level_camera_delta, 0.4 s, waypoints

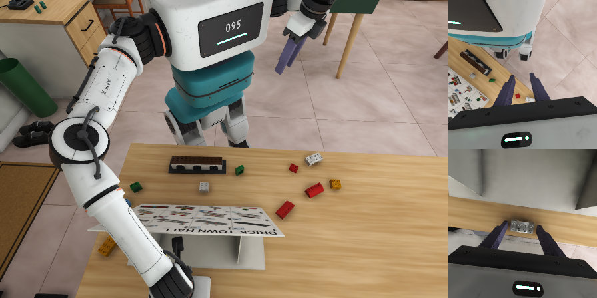R -92 714 9, 0 100 0, 100 0 -4, 80. L 190 401 587, -15 98 14, 68 0 74, 41. Base. Camera 741, 1 83 56, 100 -1 0

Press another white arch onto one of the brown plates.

R500509500500500500500 B500500500
